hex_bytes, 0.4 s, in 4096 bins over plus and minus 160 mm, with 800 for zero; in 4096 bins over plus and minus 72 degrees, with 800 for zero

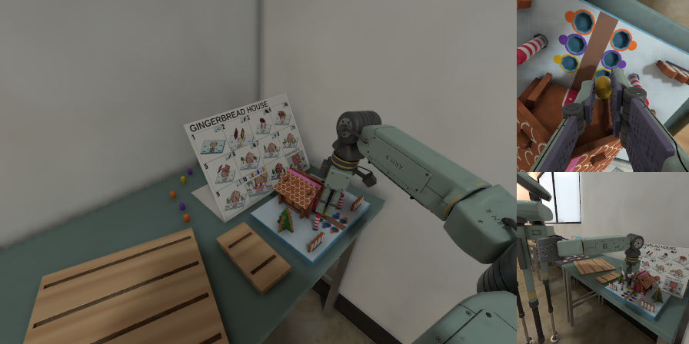R 189 459 488, -11 99 4, -39 -1 -92, 15. Base. Camera 538, 0 57 82, 100 0 0

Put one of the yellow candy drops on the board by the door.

7CE7FF8AA800800800EB2800800800
